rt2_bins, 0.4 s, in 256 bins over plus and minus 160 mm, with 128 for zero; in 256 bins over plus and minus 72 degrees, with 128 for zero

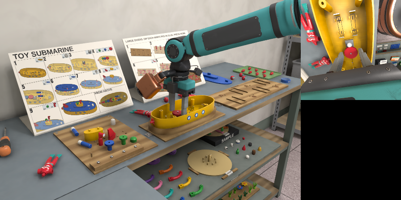R 661 -69 51, 0 0 -100, -97 24 0, 46. Base. Camera 255 755 460, 50 -78 -38, -84 -54 -1

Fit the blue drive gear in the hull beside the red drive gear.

0 141 167 150 128 128 114 149 128 128 128
